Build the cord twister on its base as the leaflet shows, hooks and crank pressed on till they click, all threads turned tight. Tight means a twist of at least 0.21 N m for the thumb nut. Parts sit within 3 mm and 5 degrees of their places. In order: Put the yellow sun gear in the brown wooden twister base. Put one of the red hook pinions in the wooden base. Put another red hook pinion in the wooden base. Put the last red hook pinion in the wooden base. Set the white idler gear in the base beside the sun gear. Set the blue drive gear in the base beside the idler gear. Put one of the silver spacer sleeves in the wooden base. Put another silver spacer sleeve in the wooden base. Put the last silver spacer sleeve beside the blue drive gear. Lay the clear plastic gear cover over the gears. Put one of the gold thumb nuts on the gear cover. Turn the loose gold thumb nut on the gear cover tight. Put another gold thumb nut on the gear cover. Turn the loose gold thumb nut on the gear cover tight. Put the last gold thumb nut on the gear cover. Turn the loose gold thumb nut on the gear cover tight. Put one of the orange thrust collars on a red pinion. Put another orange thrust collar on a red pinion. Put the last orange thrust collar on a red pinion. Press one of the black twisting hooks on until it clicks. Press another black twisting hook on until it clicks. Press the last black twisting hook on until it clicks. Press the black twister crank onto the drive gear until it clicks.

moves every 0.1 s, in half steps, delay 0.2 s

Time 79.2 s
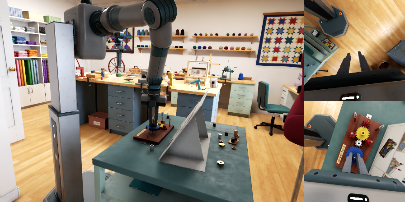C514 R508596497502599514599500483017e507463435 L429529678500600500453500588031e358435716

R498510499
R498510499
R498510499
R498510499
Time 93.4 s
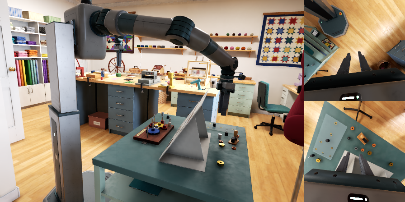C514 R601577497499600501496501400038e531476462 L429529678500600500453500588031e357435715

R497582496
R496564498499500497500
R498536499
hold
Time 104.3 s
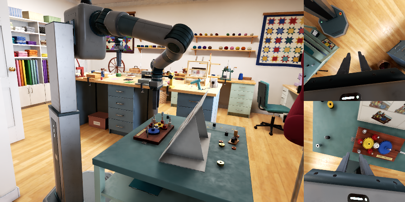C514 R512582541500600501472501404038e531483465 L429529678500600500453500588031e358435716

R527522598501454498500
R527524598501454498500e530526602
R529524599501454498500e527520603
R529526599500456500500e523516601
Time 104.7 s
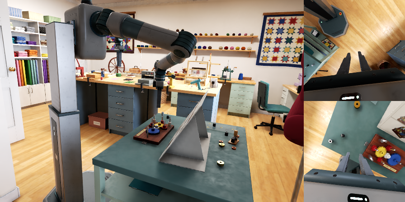C514 R518585559499600500498500400038e539488482 L429529679500600500453500588031e358435715

R528526597500456500500e518516598
R526528591501458498500e513516591
R522532576503464499500
R517536560503474499500
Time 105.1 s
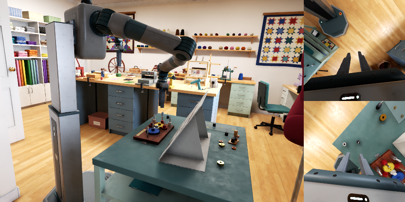C514 R523590576499600499526500403038e543492500 L429529679500600500453500588031e358435716

R509544536501484498500
R504544518501492498500
R500532504
hold
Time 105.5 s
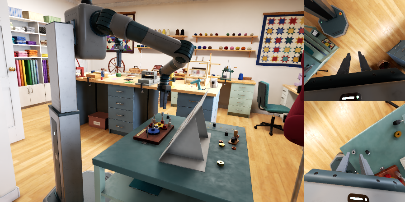C514 R526597588500600500543500410038e543495512 L429529679500600500453500588031e357435715

hold
hold
hold
hold
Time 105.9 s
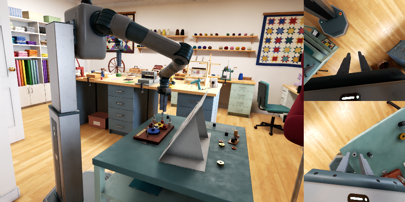C514 R526601589500600500544500410038e542498513 L429529679500600500453500588031e357435715

hold
R500514500
R500528500500498500500
R498536499
R499530497
R499520497
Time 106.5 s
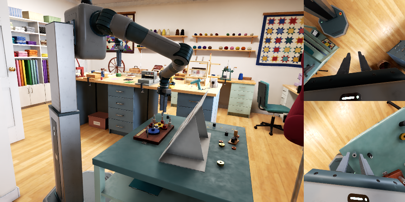C514 R527603589500600500545500410038e542499514 L429529679500600500453500588031e357435716

hold
hold
hold
R498498499500500500462
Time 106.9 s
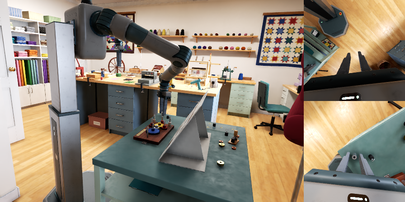C514 R527608589500600500545500411038e541501515 L429529679500600500453500588031e357435715

hold
hold
hold
hold
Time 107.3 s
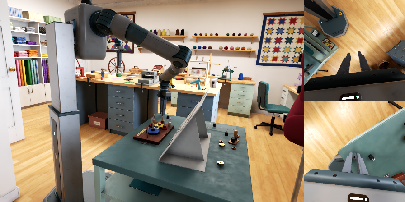C514 R527608589500600500545500411017e541501515 L429529679500600500453500588031e357435715

hold
R496476489
R494456477e510472476
R488442452500498500500e511462452
R482444424e506460429
R476450401500496500500e500460406
R474454386500496500500e494460396
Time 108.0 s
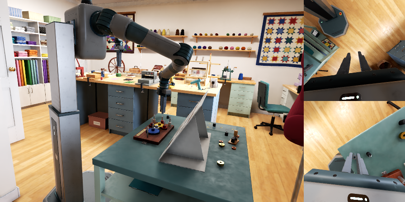C514 R526602586500600500545500411017e542497511 L429529679500600500453500588031e357435716

R470456380499494502500e486460390
R469456377499494502500e478458386
R469456377499494502500e471454383
R469458377499494502500e465452386
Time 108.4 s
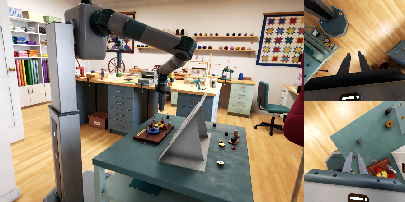C514 R522593567501600501548500412017e541490492 L429529678500600500453500588031e357435715

R469462377499494502500
R468466377497494501500
R469476375498494499500
R467484374500494500500
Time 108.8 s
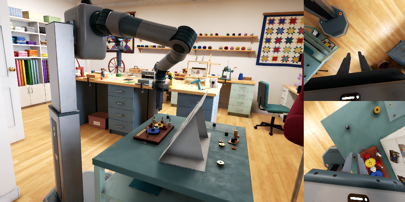C514 R517586546500600501551501414017e535482471 L429529678500600500453500588031e357435715

R468492372500494500500
R468496372
R468498372499494502500
R469498373
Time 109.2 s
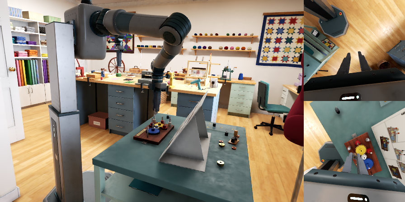C514 R511583523500600501554500416017e523473450 L429529678500600500453500588031e357435715

R469498375500494500500
R470498380498494499500
R471502392e427448450
R477506408498496499500e442460464
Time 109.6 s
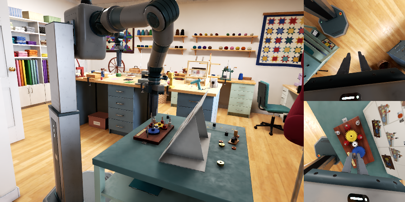C514 R506583501499600500557501418017e508461435 L429529678500600500453500588031e358435715

R483516431
R487520454500498500500
R493516474
hold
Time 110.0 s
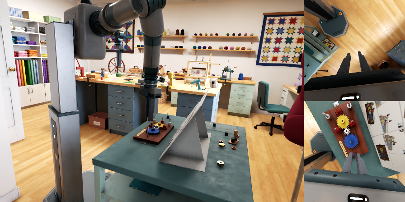C514 R502584484500600500559500419017e497453428 L429529678500600500453500588031e358435716

hold
hold
hold
hold
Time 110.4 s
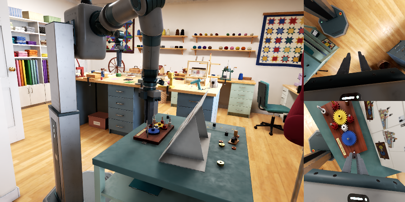C514 R501586480500600500559500420017e496453427 L429529678500600500453500588031e358435716

hold
R497502501
R496506500
R496510500
R496510498
R498510499
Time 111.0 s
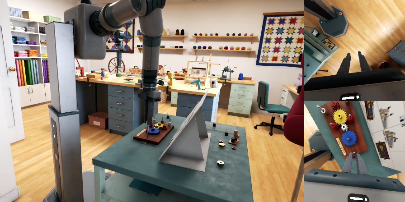C514 R501587480500600500560500420017e497453428 L429529678500600500453500588031e358435716

R497508501
R497506501
R497506501
hold
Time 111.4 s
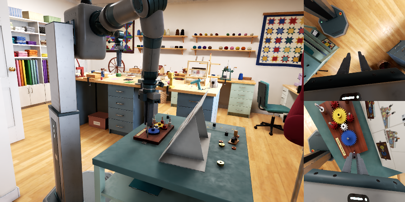C514 R501589480500600500559500420017e498454428 L429529678500600500453500588031e358435716

hold
hold
R498516499
R498534499
R498552499
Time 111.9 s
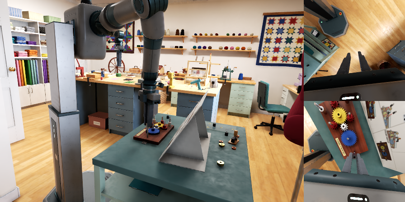C514 R501590480500600500559500420017e499455429 L429529678500600500453500588031e358435716

R497556501
R498552499
R498540499
R498524499
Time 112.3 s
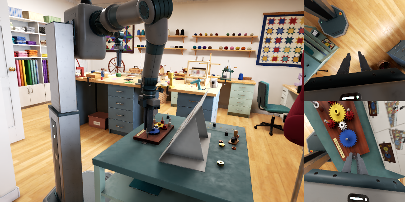C514 R501598480500600500559500420017e504460432 L429529678500600500453500588031e358435716

R496510500500498500514
hold
hold
R500498500
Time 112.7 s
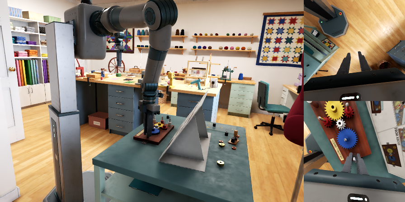C514 R501603480500600500560500420025e508464435 L429529678500600500453500588031e358435716

hold
hold
hold
R499472502
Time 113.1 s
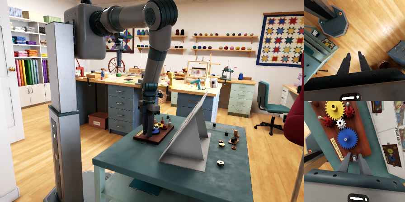C514 R501603480500600500560500420031e508464435 L429529678500600500453500588031e358435716

R504446506
R516426521501496498500
R530424538501492498509
R550430556500486500500
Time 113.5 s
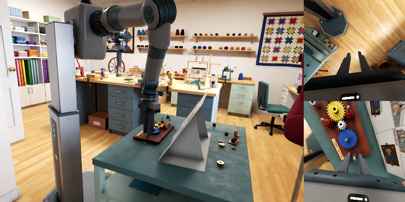C514 R502599481500600500560500420031e506462433 L430529678500600500453500588031e358435716

R567440571500484500500
R579452584500480500500
R583458588500478500500
R586464588500478500500
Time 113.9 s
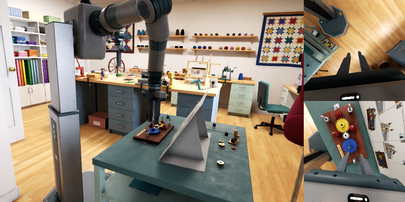C514 R510587489500600500565500424040e503458432 L429529678500600500453500588031e358435716

R587464586500476500500
R588464584500476500500
R590464585500476500500
R590464583501474498500
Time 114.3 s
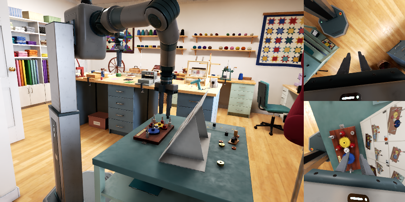C514 R525580505500600500575500434040e511463438 L429529678500600500453500588031e358435716

R594464580501474498500
R596466577501472498500
R597468575500470500500e558516572
R597480571500470500500e556516575
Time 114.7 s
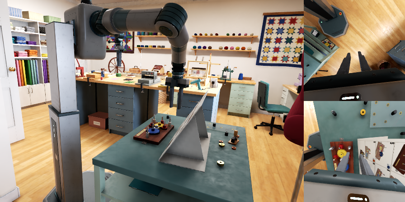C514 R542574520500600500585500447040e520468447 L429529678500600500453500588031e358435716

R598494567501468498500
R598520560499468497500
R598540554499466497500
R600556546501466498500
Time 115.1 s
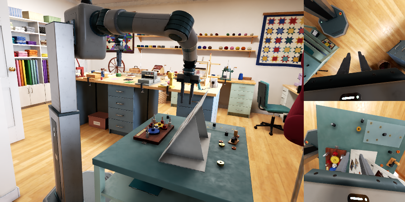C514 R559571533499600500593501463040e530471459 L429529678500600500453500588031e358435716

R601562539501464498500
R602564529501462498500
R602564520500460496500
R600564505500458496500
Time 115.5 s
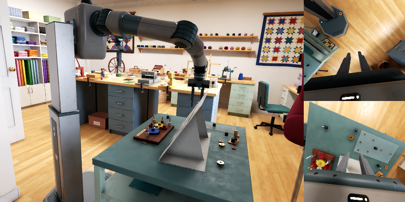C514 R578579542498600500599502484040e538478474 L429529678500600500453500588031e358435716

R596560496500458496500
R586556485499462497500
R571550479501466498500
R554544478499474497500
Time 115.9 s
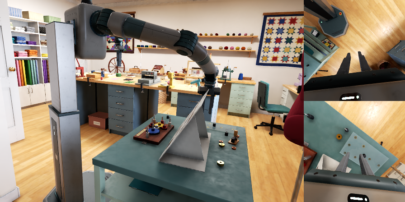C514 R596591544499600500600501509040e542486490 L429529678500600500453500588031e358435716

R537538480500480496500
R521526486
hold
hold
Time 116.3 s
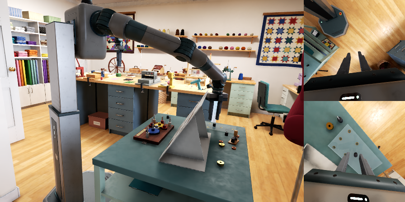C514 R607599541499600500596501527040e542493501 L429529678500600500453500588031e357435716

hold
R496496498500500500500
hold
hold
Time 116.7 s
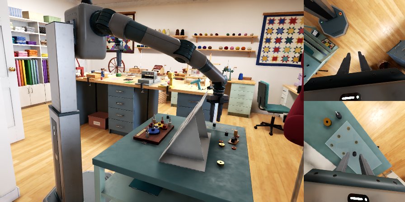C514 R608601540500600500596500529040e542494502 L429529678500600500453500588031e357435716

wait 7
R497514501
R499530502
R497538501
R497534501
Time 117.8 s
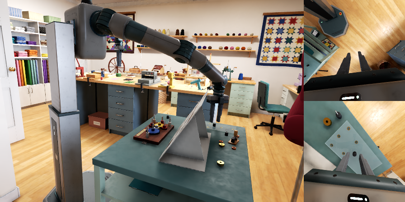C514 R608602540500600500596500529040e542495502 L429529678500600500453500588031e358435716

R498522499
hold
hold
R496496498
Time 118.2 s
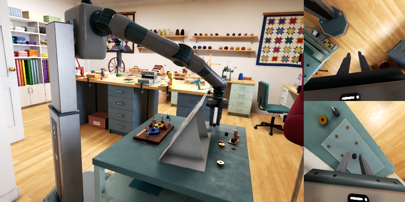C514 R608608541500600500596500529040e541499507 L429529679500600500453500588031e358435716

R496496498498500499460
hold
R496496498500500500500
hold
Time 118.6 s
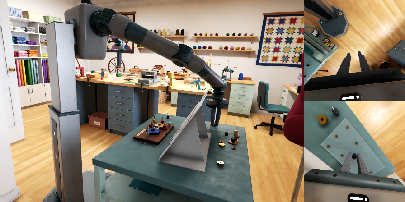C514 R608608540500600500596500529017e541499507 L429529678500600500453500588031e357435716

hold
hold
R493472505500502500500
R487446516500506500500
R478418531500512500500e514442467
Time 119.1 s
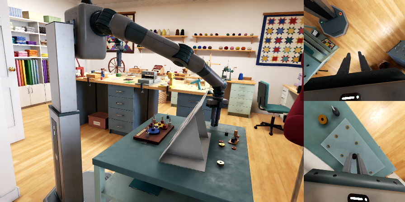C514 R608608540500600500596500529017e541499507 L429529678500600500453500588031e357435716

R464406545500518500500
R452400556502526501500
R444400564502530501500
R434404565502534501500
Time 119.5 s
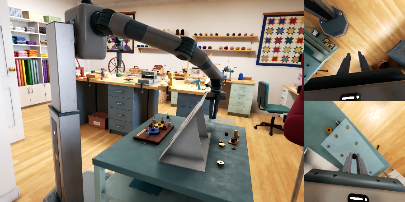C514 R604595546500600500598500521017e543491500 L429529678500600500453500588031e357435716

R429406563499538502500
R422406557499540502500
R418406548500542500500
R412408537502544501500
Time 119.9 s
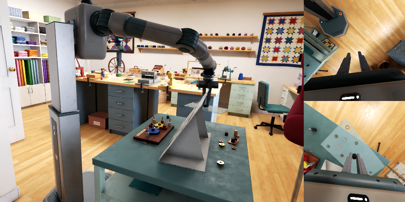C514 R593579557500600500600500499017e544481494 L429529678500600500453500588031e357435716

R410412524502544501500
R408424510501544503500
R405438497501544503500
R403454483499546502500e488480461
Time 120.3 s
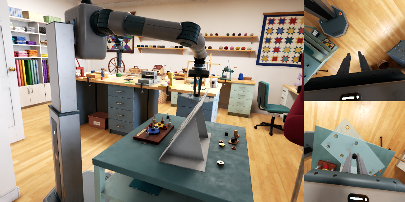C514 R578564563501600500596499473017e544475488 L429529678500600500453500588031e358435716

R402466469499546502500e485482454
R402478455499544502500e479488447
R400490446501544503500e473494437
R402510436501542503500e469496433
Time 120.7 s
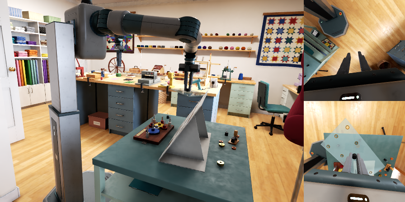C514 R562556560501600500585499447017e541471480 L429529678500600500453500588031e357435716

R407528427499540502500
R411544422499538502500
R416552418499536502500
R419556415500532500500
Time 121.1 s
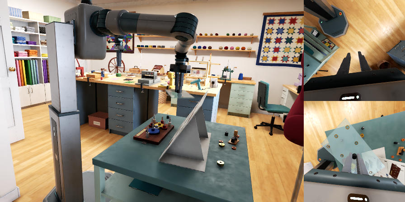C514 R545559549501600500569500427017e536470468 L429529678500600500453500588031e357435715

R421556412500530500500
R422556410500530500500
R426556407499528502500
R429556409499526502500
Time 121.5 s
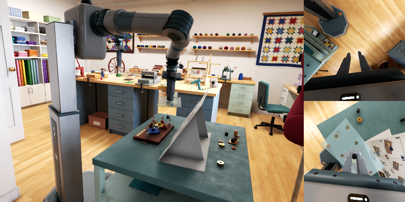C514 R531569534501600500553500415017e528471456 L429529678500600500453500588031e357435715

R435554412499524502500
R443548418500522500500
R449542428500520500500
R458534441500516500500
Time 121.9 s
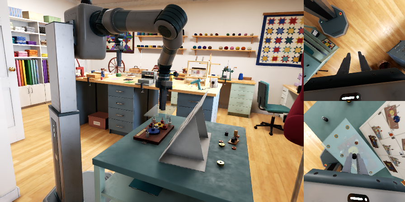C514 R519580518500600500538500408017e519469446 L429529678500600500453500588031e358435715

R469528455500510500500
R480516472
R491506487
hold
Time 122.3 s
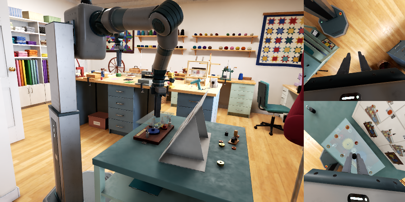C514 R513586508500600501530501404017e514466441 L429529678500600500453500588031e358435716

hold
hold
R497496501500502500500
hold
hold
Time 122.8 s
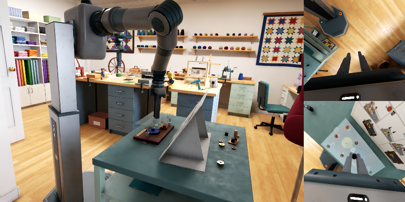C514 R512587506500600500529500404017e514466440 L429529678500600500453500588031e358435716

hold
hold
hold
R498498499
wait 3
R497500501
R497504501
R498508499
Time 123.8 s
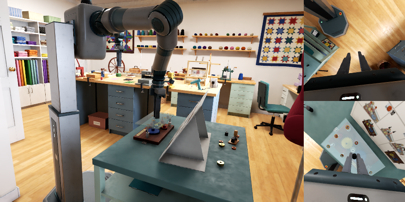C514 R512587507500600500529500404017e514466440 L429529678500600500453500588031e358435715

R498508499
R498508499
R497508501
R497508501
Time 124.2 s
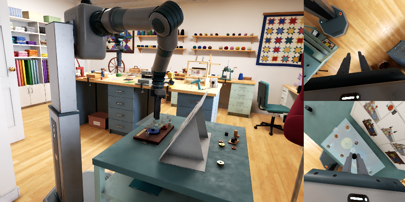C514 R513589507500600501529501404017e514467441 L429529678500600500453500588031e358435716

R497508501498500499500
R496506498
hold
hold
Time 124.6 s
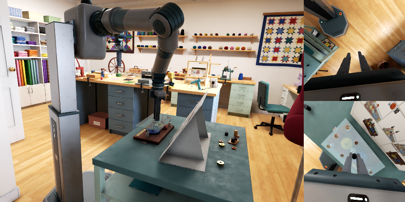C514 R513591507500600500529500404017e515468442 L429529678500600500453500588031e358435715

hold
R497508501
R497520501
R497528501
